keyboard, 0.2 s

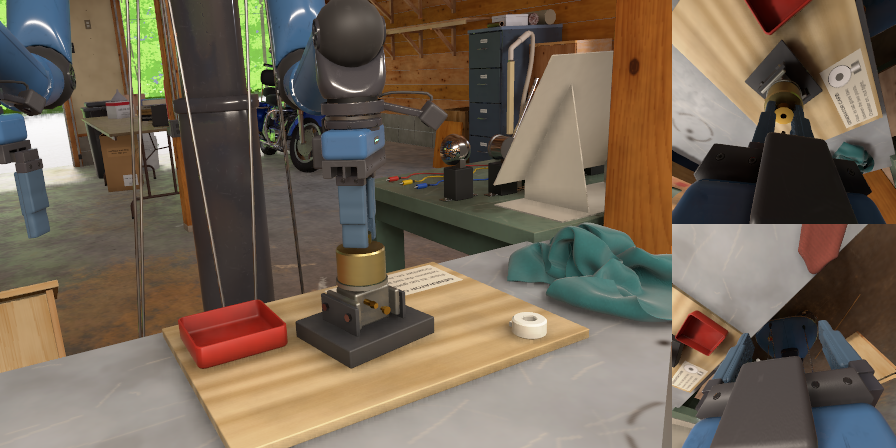R -398 153 646, 0 100 0, -99 0 11, 94. L 15 191 663, 0 100 0, 30 1 96, 25. Base. Camera 334, -2 26 97, 100 6 0

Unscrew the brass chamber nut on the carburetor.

L> q22 x9
